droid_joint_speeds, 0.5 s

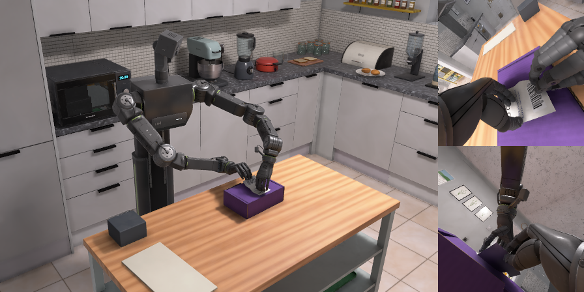R joints 43 -15 -89 56 -63 -76 107, 556 192 113, 91 7 -41, 41 3 91, 0, tips 12 35 103, 17 43 104, 3 44 105, -10 42 101, -23 41 92. L joints 70 38 -74 64 93 -63 -42, 619 214 94, -7 11 -99, -48 86 13, 29, tips 12 -18 105, 18 -60 105, 4 -60 105, -11 -61 102, -23 -63 92. Torso joints 794. Base. Camera 1979 -893 1107, -76 49 -42, 54 84 1

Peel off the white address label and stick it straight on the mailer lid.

[0.00, -0.01, 0.01, -0.02, 0.00, 0.01, 0.01, 1.00, 0.001, -0.021, 0.007, 0.001, 0.017, 0.006, -0.002, 0.010, 0.005, 0.000, 0.004, 0.000, 0.000, 0.004, 0.000, 0.00, -0.01, 0.00, -0.02, 0.00, 0.00, -0.02, 0.62, 0.000, 0.000, 0.000, 0.000, -0.003, 0.000, -0.002, -0.003, 0.000, 0.000, 0.000, 0.000, 0.000, 0.000, 0.000, -0.001, 0.000, 0.000, 0.000]
